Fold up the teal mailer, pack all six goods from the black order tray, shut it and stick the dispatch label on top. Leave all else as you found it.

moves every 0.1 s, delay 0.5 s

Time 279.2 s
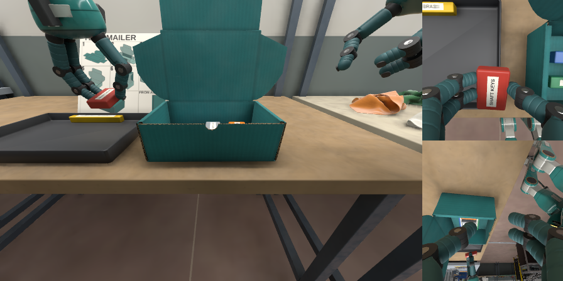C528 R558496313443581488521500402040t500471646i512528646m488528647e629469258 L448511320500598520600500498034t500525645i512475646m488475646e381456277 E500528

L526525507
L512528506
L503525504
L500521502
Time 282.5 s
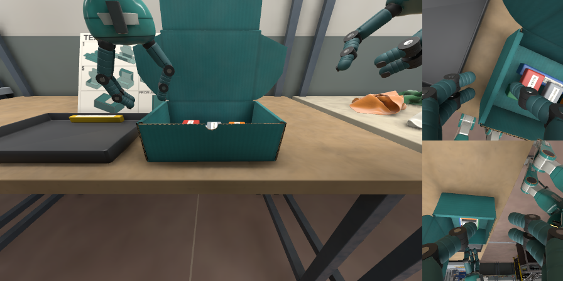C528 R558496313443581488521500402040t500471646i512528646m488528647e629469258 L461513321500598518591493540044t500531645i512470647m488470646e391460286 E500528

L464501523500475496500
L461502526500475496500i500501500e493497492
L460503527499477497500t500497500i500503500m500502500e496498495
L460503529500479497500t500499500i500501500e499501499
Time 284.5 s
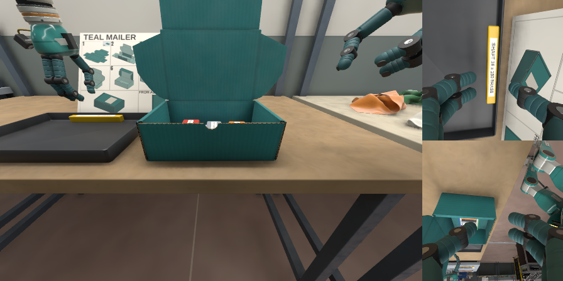C528 R558496313443581488521500402040t500471646i512528646m488528647e629469258 L406515352500599515504485599042t500530646i512471646m488471647e378461275 E500528

L501502495500527505500t500503500i500497500m500497500
L501502497500527505500t500510500i500490500m500489500
L501502499500527505500t500504500i500496500m500496500
L501502502500527505500t500511500i500489500m500489500
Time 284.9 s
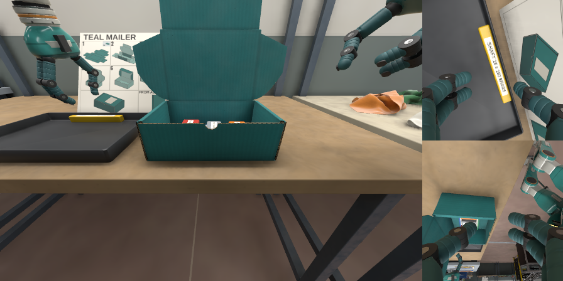C528 R558496313443581488521500402040t500471646i512528646m488528647e629469258 L406516350499599516540486591055t500537646i512465646m488465647e376461273 E500528

L500501504500527505500t500504500i500496500m500496500
L500500506501527505500t500511500i500489500m500489500
L500500507501525504500t500503500i500497500m500497500
L500500506500521504500t500510500i500490500m500490500
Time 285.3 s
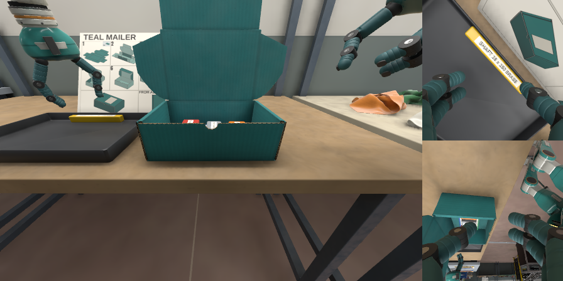C528 R558496313443581488521500402040t500471646i512528646m488528647e629469258 L407517347498599517574490567071t500545646i512457647m488457647e375460271 E500528

L500500505500515503500t500515499i500484499m500485499
L500500502500508501500t500522497i500477497m500477497
Lt500525491i500474491m500474491
Lt500526486i500473486m500472486
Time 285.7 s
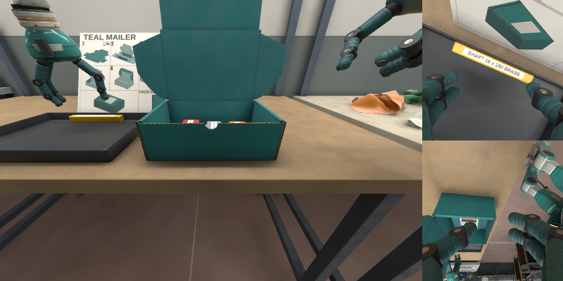C528 R558496313443581488521500402040t500471646i512528646m488528647e629469258 L407518349498598519596497527092t500555646i512446647m488446647e376461272 E500528

L500500500t500520487i500480488
hold
hold
hold
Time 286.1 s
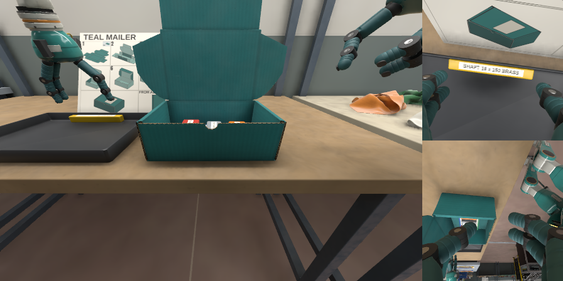C528 R558496313443581488521500402040t500471646i512528646m488528647e629469258 L407518351499598519600500508126t500573645i512427646m488427646e376461273 E500528

L499512501
L498524502
L498528502e501507501
L498525502
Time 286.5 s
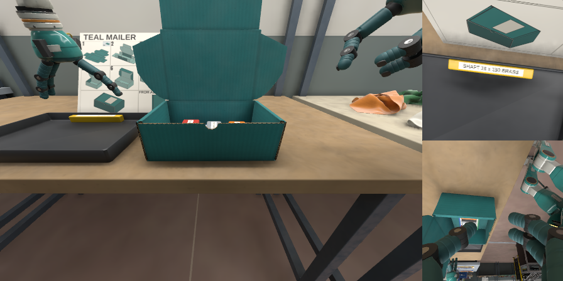C528 R558496313443581488521500402040t500471646i512528646m488528647e629469258 L407518351499598519600500508126t500596631i512405633m488405633e376461273 E500528

L499522501
L499520501
L500517502
L500515501
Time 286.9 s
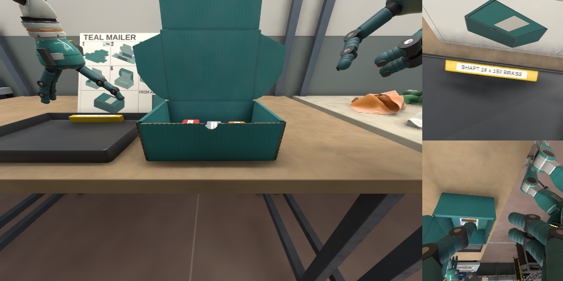C528 R558496313443581488521500402040t500471646i512528646m488528647e629469258 L406523351499598519600500508126t500597630i512404633m488404633e376463273 E500528

L500509501
hold
hold
hold
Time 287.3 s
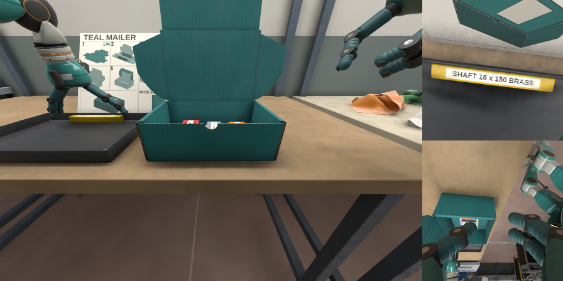C528 R558496313443581488521500402040t500471646i512528646m488528647e629469258 L406533352499598519600500508126t500597630i512404633m488404633e377467274 E500528

Lt500490508i500509505m500507504
Lt500486510i500512508m500511507
Lt500488509i500512508
Lt500499500i500502501m500508505
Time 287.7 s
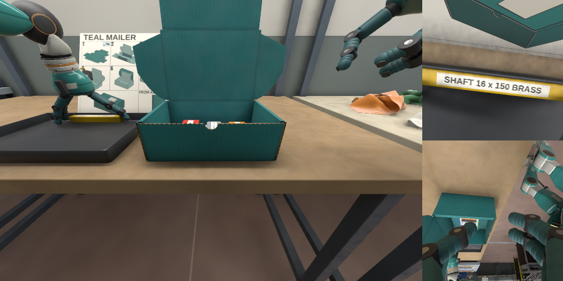C528 R558496313443581488521500402040t500471646i512528646m488528647e629469258 L406537353499598519600500508126t500597630i512404633m488404633e378469274 E500528

Lt500490505i500509504m500508504
Lt500477510i500518508m500516507
Lt500467512i500526510m500523509
Li500527510
L501498499i500530512m500519507
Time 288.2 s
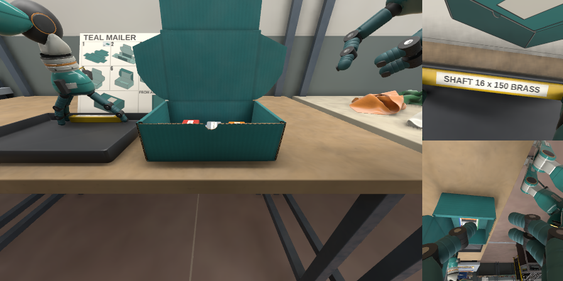C528 R558496313443581488521500402040t500471646i512528646m488528647e629469258 L406537353499598519600500508126t500589637i512410637m488411638e378469274 E500528

L501492499i500535514m500515506
L502484499i500538514m500510503
L501479498t500485506i500528513m500507503
L500475495t500493503i500523511m500498499
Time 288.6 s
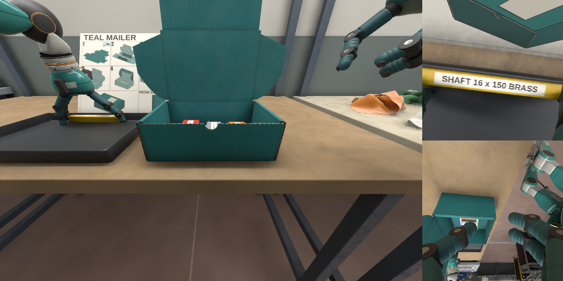C528 R558496313443581488521500402040t500471646i512528646m488528647e629469259 L406536353498598519600500508126t500583640i512409636m488417641e378469274 E500528

L500471492t500499501i500519510m500491497
L500469491t500504498i500512507m500485494
L500474492i500508505m500486494
L500483495t500501500i500505503m500490496
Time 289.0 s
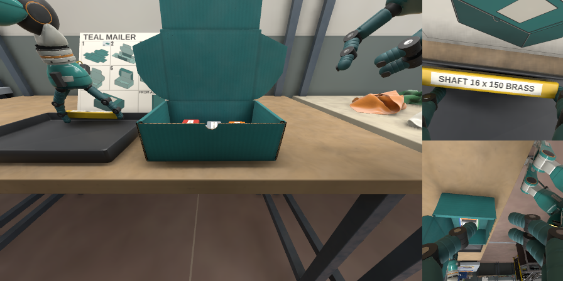C528 R558496313443581488521500402040t500471646i512528646m488528647e629469258 L406532352498598519600500508126t500580641i512407634m488432646e377467274 E500528

L500492498t500497502i500506503m500496498
Lt500485507i500510505m500508504
L500502500t500473510i500519507m500519507
Lt500500501i500497499m500498499
